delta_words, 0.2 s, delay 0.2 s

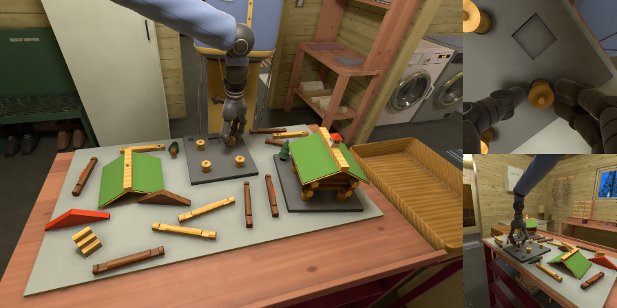R 28 548 733, 0 100 2, 50 -2 87, 36, tips 0 -30 177, 15 28 178, -15 28 178. Base. Camera 617, 3 65 76, 100 -5 0

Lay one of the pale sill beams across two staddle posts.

R right 4 up 27 away 2 close 1t500500500i500500500m500500500 B500500500
